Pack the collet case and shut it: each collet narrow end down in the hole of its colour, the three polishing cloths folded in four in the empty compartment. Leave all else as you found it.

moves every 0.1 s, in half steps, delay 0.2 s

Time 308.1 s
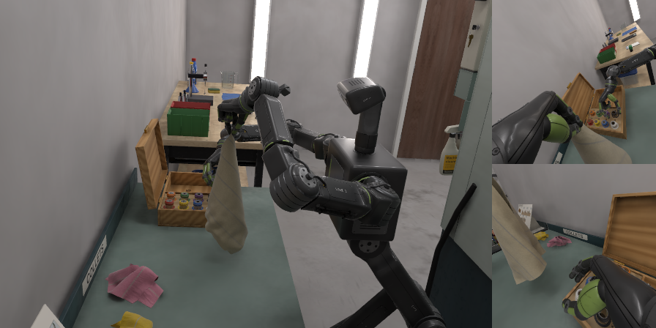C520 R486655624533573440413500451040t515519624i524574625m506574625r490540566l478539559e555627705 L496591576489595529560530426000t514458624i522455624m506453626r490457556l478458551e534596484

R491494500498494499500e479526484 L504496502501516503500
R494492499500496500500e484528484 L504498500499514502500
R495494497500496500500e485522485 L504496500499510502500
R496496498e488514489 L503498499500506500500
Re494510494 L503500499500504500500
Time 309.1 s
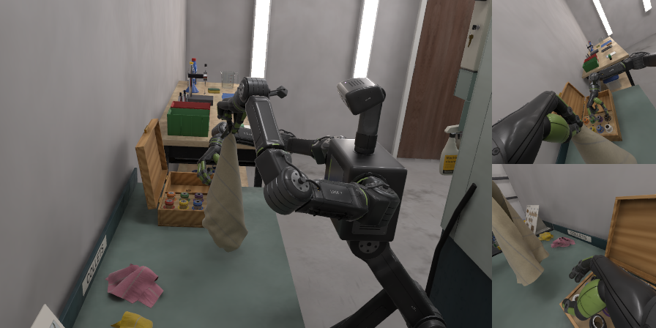C520 R482654624539571441417500445040t515519624i524574625m506574625r490540566l478539559e549638700 L496591578493595531543531415000t514458624i522455624m506453626r490457556l478458551e531599487

hold
hold
hold
hold
hold
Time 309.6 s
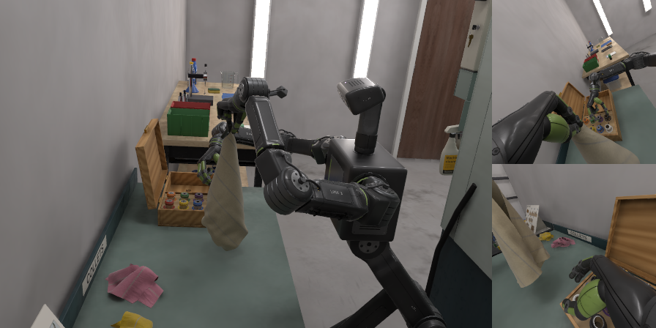C520 R482654624539571441417500445040t515519624i524574625m506574625r490540566l478539559e549638700 L496591578493595531543531415000t514458624i522455624m506453626r490457556l478458551e531599487

hold
hold
hold
hold
hold
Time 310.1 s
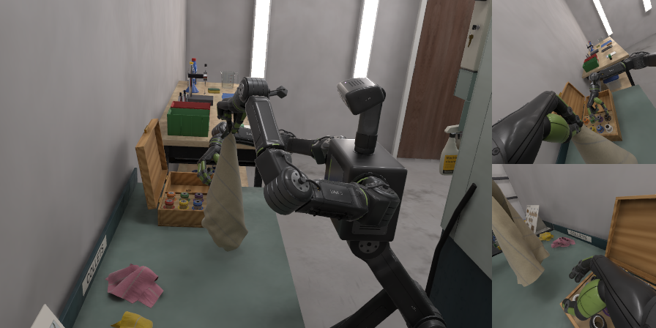C520 R482654624539571441417500445040t515519624i524574625m506574625r490540566l478539559e549638700 L496591578493595531543531415000t514458624i522455624m506453626r490457556l478458551e531599487

hold
hold
hold
hold
hold
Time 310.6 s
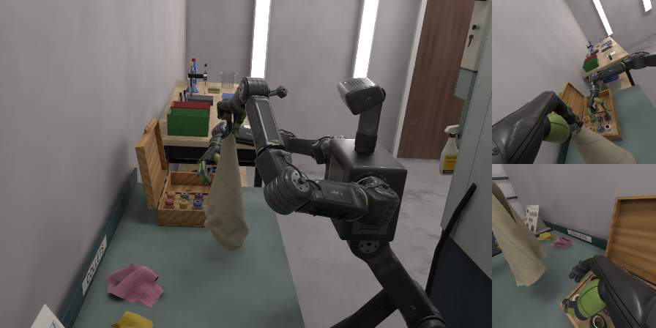C520 R482654624539571441417500445040t515519624i524574625m506574625r490540566l478539559e549638700 L496591578493595531543531415000t514458624i522455624m506453626r490457556l478458551e531599487

Rt500503500i500498500m500498500 L500498500500496500500
R501496498500502500500t500505500i500495500m500495500 L498498504502490501500
R500496500 L494498506502486501500
R501496503502504501500t500508499m500497499r500500499 L492498507502482501500
R501496503502504501500t500499500i500499500m500500501r501500500 L491498509502478501500
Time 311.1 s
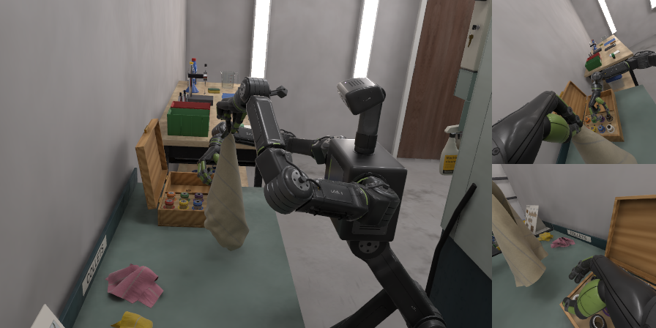C520 R482654624538571441416500446032t515523624i524570625m506570625r490540566l478539559e549638700 L495591579491595531548532418000t514458624i522455624m506453626r490457556l478458551e532598487

R502494501500504500500t501508498i499495499m500496499r500500499l501500499 L490498510502476501500
R502494501500504500500t500498500i500500501m500500501r500500501l501500500 L489498512502476501500
R501496503502506501500t500498501i500501500 L486498513502474501500
R501496503502506501500 L487500511502472501500
R501496503500506500500 L488500509504472502500
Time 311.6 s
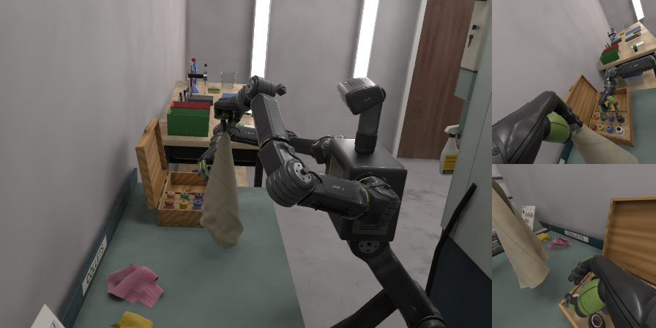C520 R481653625536571440414500449026t516527623i523568626m506568625r490540566l479539559e550637701 L492591582484594530563533430000t514458624i523455624m506453626r490457556l478458551e532594488

R500496500500504500500 L489502508504474502500
R501496498502504501500 L489504503502474501500e503478511
R499496497501506503500 L488512498502476501500e504484505
R501496498501508503500 L487520491501482503500
R502498496502508501500 L489530478501488503500
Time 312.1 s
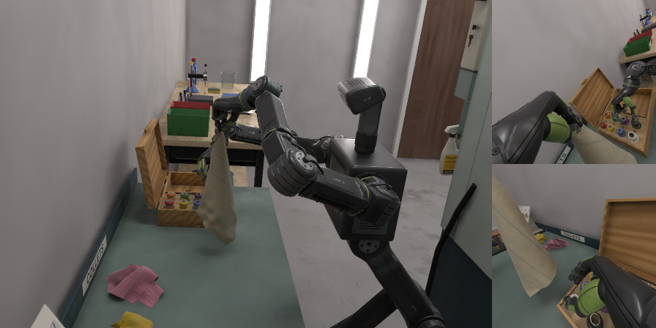C520 R480652626532572439412500453030t515524625i524569625m506569626r490540567l479539559e551636702 L487592585476594526579534449000t514458624i523455624m506453625r490457556l478458551e533589491

R501496494502508501500 L490536467502490501500
R500496491503508504500 L492540464502492501500
R502496492503508504500 L494540465501494503500
R501498494501508503500 L494540465501494503500
R501498494501510503500 L496540466501494503500
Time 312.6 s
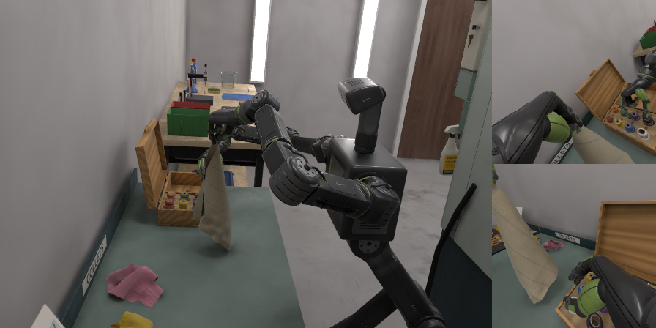C520 R480652625526574438408499460030t515524625i524569625m506569626r490540567l479539559e553635703 L483602578472593525583536458000t514458624i523455624m506454625r490457556l478458551e534592486

R501502489504510502500 L497540464500494500500
R500502484505508503500 L500538462500494500500
R497502476509508505500 L503536461
R499502472509510505500 L506536460500498500500
R499504472510510503500 L509538459500496500500
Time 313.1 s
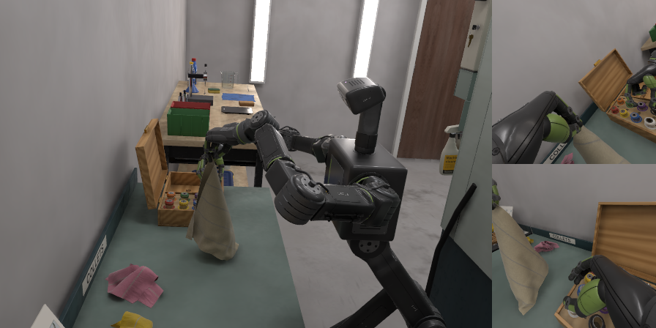C520 R479653621518577439405497468030t515524625i524569625m506569626r490540567l479539559e553634703 L482614568470592524585538463000t514458624i523455624m506454625r490457556l478458551e538601476

R498504474510510503500 L508536461
R496504473511510506500 L508536461500498500500
R496504473511510506500 L508536461500496500500
R498504474510510503500 L508536464
R498504474510510503500 L507536463500498500500
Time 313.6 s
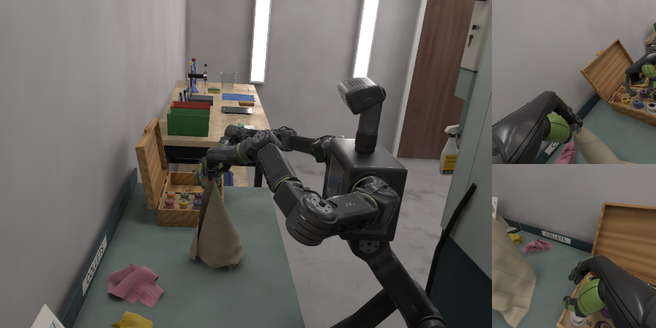C520 R477655614510583445403496477030t515524625i524569625m506569626r490540567l479539559e549634700 L483625557469592523586538465000t514458624i523455624m506454625r490457556l478458551e544609467

R498506474511510506500 L508536461500496500500
R498508474511510506500 L509534462
R498506474509510505500 L511536463498496499500
R496508473510508503500 L514536462498496499500
R496510473511508501500 L516534463500496500500
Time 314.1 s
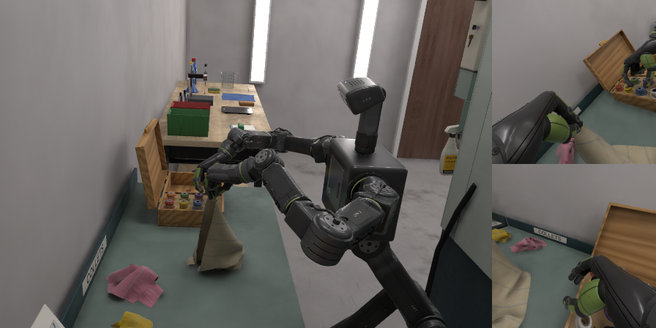C520 R476657608501588452401494486030t515524625i524569625m506569626r490540567l479539559e542635696 L485635547469592522587537468000t514458624i523455624m506454625r490457556l478458551e553615459

R495510472511508501500 L517534464500494500500
R495512472511506501500 L519534465499494497500
R495514472511506501500 L521534466499494497500
R496514473511506501500 L521534466498494499500
R496514473511506501500 L521532466498494499500
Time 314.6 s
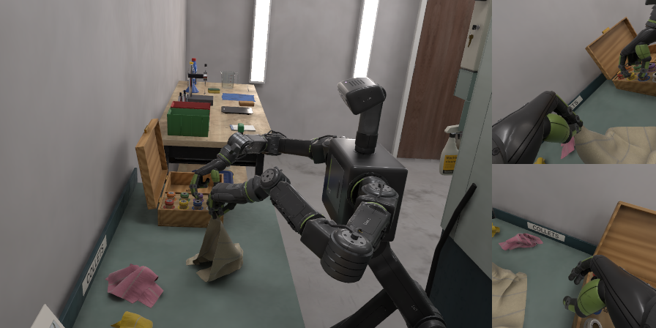C520 R474661600498592461400494492030t515524625i524569625m506569626r490540567l479539559e534636688 L489645537468593520589536472000t514458624i523455624m506454625r490457556l478458551e563620453

R495514472511508501500 L519534465501494498500
R494514474511508501500 L521534466501494498500
R495512477509506500500 L520530468498494499500
R496512478508504502500 L518528471498496499500
R497510480508504502500 L515524476498496499500
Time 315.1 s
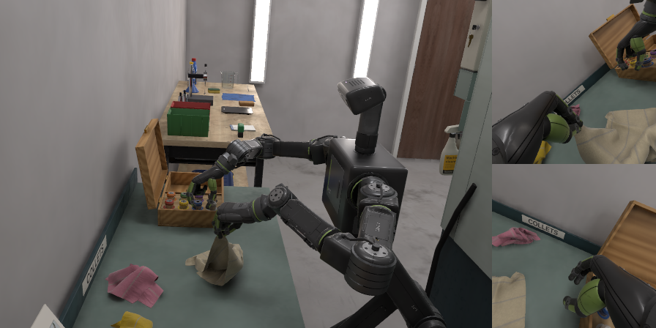C520 R472666593495595471400494498030t515524625i524569625m506569626r490540567l479539559e527637679 L494655527468593518591535477000t514458624i523455624m506454625r490457556l478458551e575623449

R497508485506504501500 L512520482500496500500
R499506490504504500500 L510514485
R499502493 L507510490501498498500
R502500496502502501500 L505504496
L503500499
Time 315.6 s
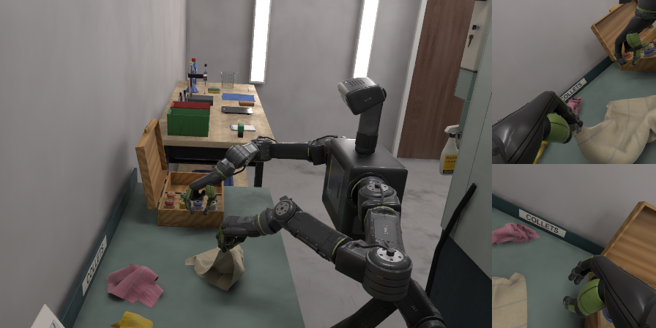C520 R470668589494597476400494501030t515524625i524569625m506569626r490540567l479539559e523638673 L497660522469593517592535480000t514458624i523455624m506454625r490457556l478458551e581624447

R502498501
hold
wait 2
R502498505 L502498505
hold
L502496505
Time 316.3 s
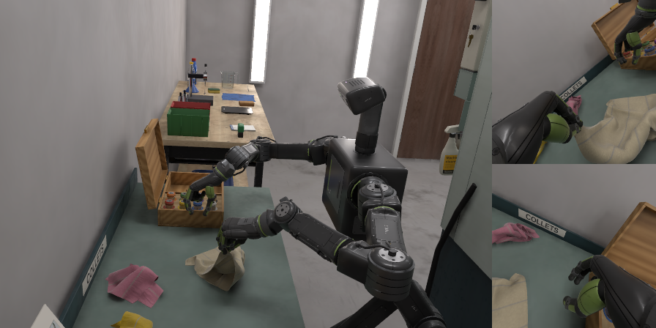C520 R470668589493597476400493501030t515524625i524569625m506569626r490540567l479539559e523637673 L497661522469594517592534480000t514458624i523455624m506454625r490457556l478458551e581624447

hold
hold
L502498501
R502500496500496500500t500506500i500496501m500494500
R499504488503490499500
R500510479505486498500i500495500
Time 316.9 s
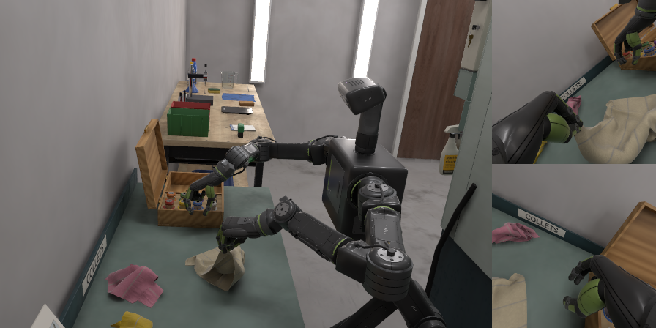C520 R470669589493597476400493500028t515525625i524569625m506568626r490540567l479539559e523638673 L497660522469594517592534480000t514458624i523455624m506454625r490457556l478458551e581624447

R502512471507482499500t500507498i500496498m500496498r500500499
R503514465506478501500t500501500i500499500m500500499
R500518462507476499500t500499500m500501500
R501520460507474499500
R501520457507472499500
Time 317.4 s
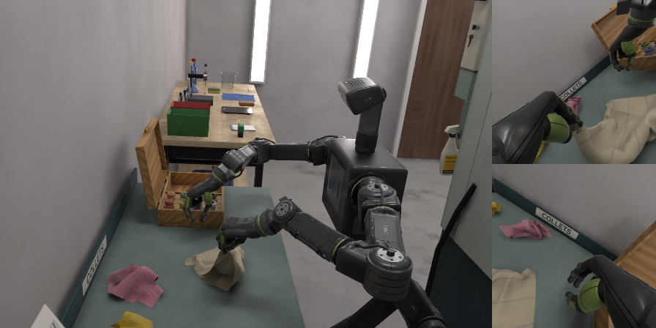C520 R470673580498598482402495482018t515531624i524564626m506563625r490540566l479539559e520638667 L497661522469594517592534480000t514458624i523455624m506454625r490457556l478458551e581624447

R501520457510472499500i500499499
R501520455510472499500
R501520455507472499500
R501522455507470499500
R501520455509470500500
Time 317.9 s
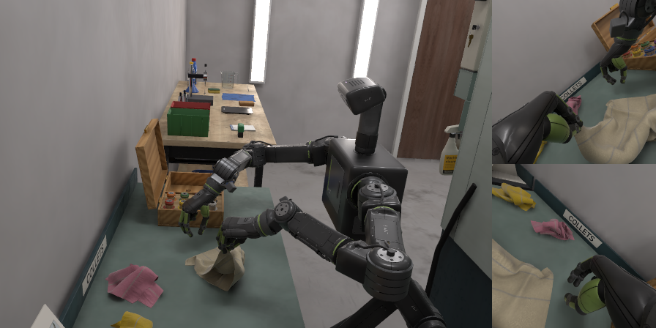C520 R470679568504599490410499456019t515530624i524563625m506564625r490540566l479539559e516638657 L497661522469594517592534480000t514458624i523455624m506454625r490457556l478458551e581624447

R501520457509472500500
R501522460509474500500
R501524464510478499500
R501524473509482500500
R502524480509484500500
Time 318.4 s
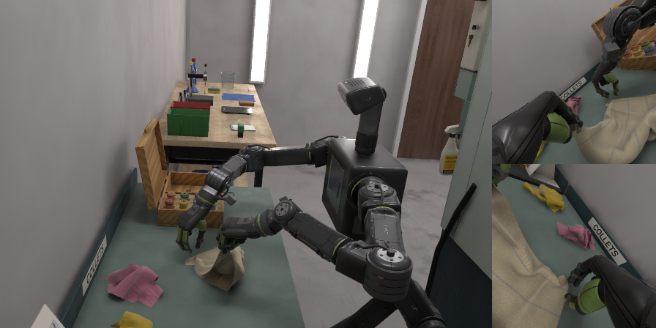C520 R470685557505600500423504436019t515530624i524563625m506564625r490540566l479539559e514638647 L497661522469594517592534480000t514458624i523455624m506454625r490457556l478458551e581624447

R501522489506490501500
R502520496502496501500
R502516501
R502510501
R504506502
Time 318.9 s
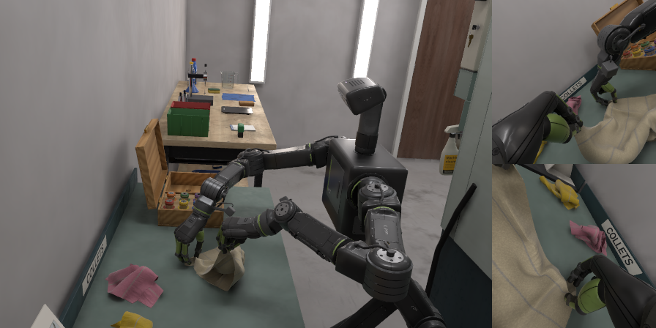C520 R470692553505600506430508429019t515530624i524563625m506564625r490540566l479539559e514640639 L497660522469594517592534480000t514458624i523455624m506454625r490457556l478458551e581624447

Ri500501501
Ri500502501
hold
Ri501503501
Rt500505500i501497501m500496501
Rm500496500
R505506507t500505500i500496500m500495500
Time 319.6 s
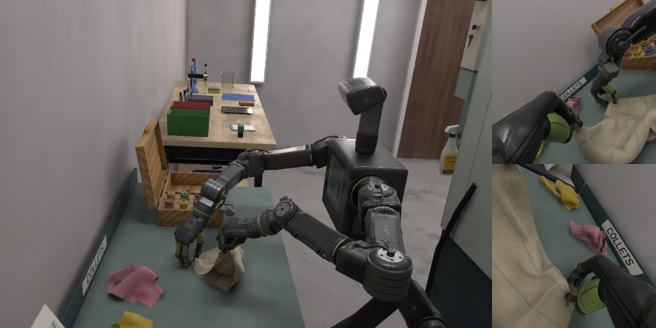C520 R470692553505600505430507429017t515531624i524562625m506563625r490540566l479539559e514640639 L497660522469594517592534480000t514458624i523455624m506454625r490457556l478458551e581624447

R507506508t500505500i500495500m500495500
Rt500504500i500495500m500495500
R505504507t500505500i500496500m500495500
Rt500505500i500496500m500495500
R504504505t500505500i500496500m500495500
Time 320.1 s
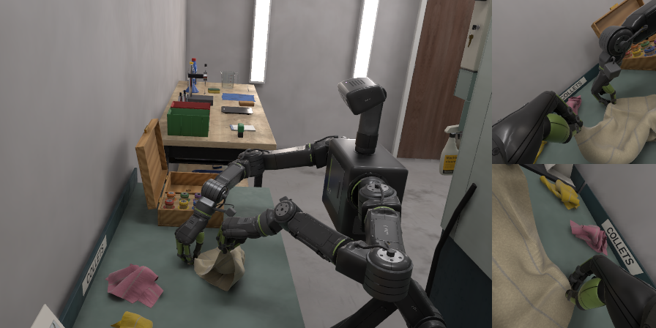C520 R470693554505600505430507429001t515538625i524553625m506554625r490540566l479539559e514640640 L497661522469594517592534480000t514458624i523455624m506454625r490457556l478458551e581624447

Rt500506500i500496500m500495500
Rt500508499i500496499m500495500
hold
Rt502516494i498493497m499494496r500500499l500500499
Rt503528488i496488495m498490493r500500497l500500497
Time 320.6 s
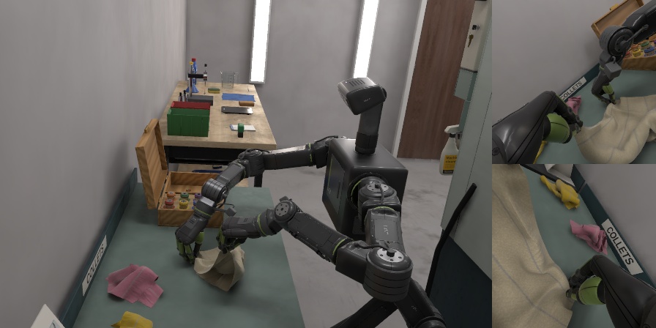C520 R471693554505600506430507429000t514539626i525550625m506548626r490540566l479539559e514640640 L497660522469594517592534480000t514458624i523455624m506454625r490457556l478458551e581624447

Rt505537481i494483492m498485490
Rm498487492r500500497
Rr500500497l500500498
R503502504l501501498
R503500504r500500497l501501498
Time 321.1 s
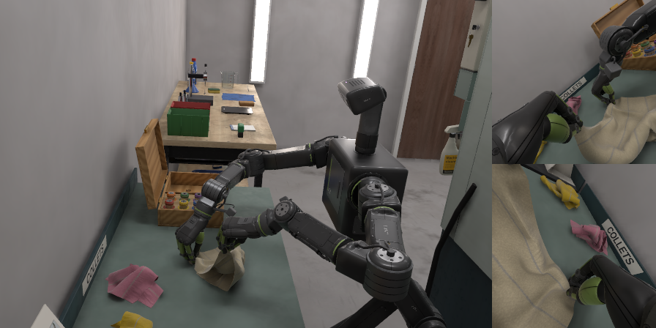C520 R471693554505600506430507429000t514542625i524550625m505545624r490540562l479540556e514640640 L497660522469594517592534480000t514458624i523455624m506454625r490457556l478458551e581624447

Rr500500497l500501498
R503498504l500500498
Rr500501498l500500498
Rl500501498
R503496504r499501498
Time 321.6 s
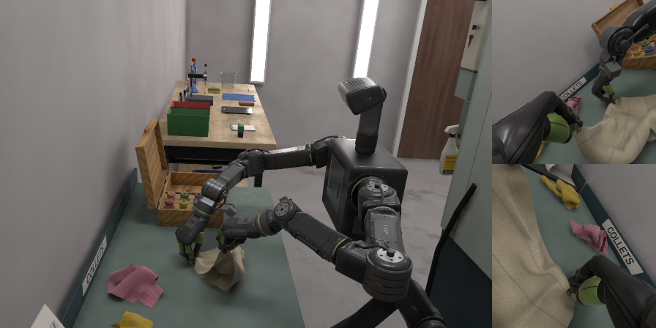C520 R471693554505600506430508429000t514542625i524550626m505545624r490540558l479540553e514640640 L497661522469594517592534480000t514458624i523455624m506454625r490457556l478458551e581624447

R503494504r499501499
R503490504499502502500
R503486504496504503500r500502499
R503482506495506504500
R505480507494506506500
R506476506494506506500
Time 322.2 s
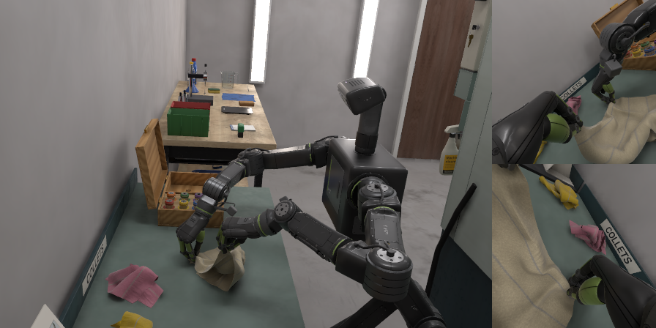C520 R471691555504600504429506430000t514542625i524550626m505545624r490542556l478542551e514639642 L497661522469594517592534480000t514458624i523455624m506454625r490457556l478458551e581624447

R506472506494508506500
R503474506494508506500
R505478507494508506500
R504484505
R503492504
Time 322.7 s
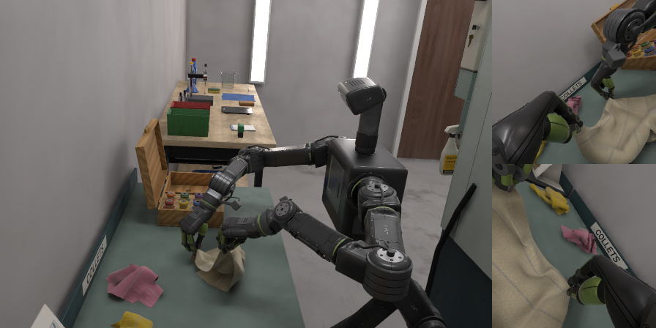C520 R472685556498600499424498435000t514542625i524550626m505545624r490543556l478542551e514638646 L497660522469594517592534480000t514458624i523455624m506454625r490457556l478458551e581624447

hold
hold
R505490507499502502500 L503492504
R508480514499504502500 L503484506498498499500
R510470519499504502500 L504476509
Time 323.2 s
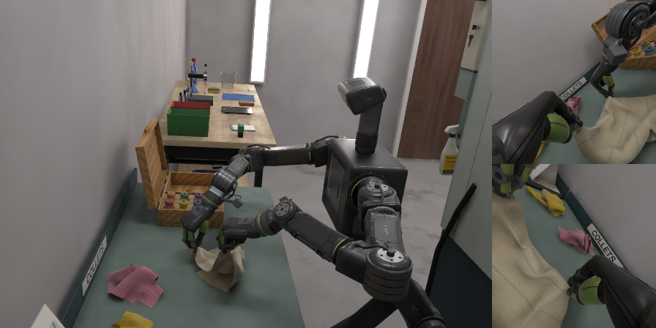C520 R472683556497600499423497436000t514542625i524550626m505545624r490543556l478542551e514637647 L497660522469594517592534480000t514458624i523455624m506454625r490457556l478458551e581624447

R513464523499506502500 L504470509498498499500
R515458526499506502500 L504466509499498497500
R519454528499508502500 L506464510499498497500
R520448531497508501500e501488514 L505460512497498496500e482482504
R520444534496508503500e505480525 L507458513497498496500
